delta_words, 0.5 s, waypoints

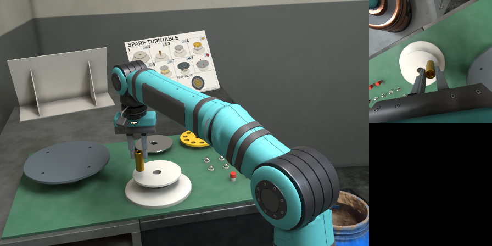R -158 554 1049, 0 100 -1, -100 0 4, 23. Camera 701, -2 41 91, 100 5 0

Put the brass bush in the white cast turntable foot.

R right 46 down 5 away 24 tipaway 0 close 23
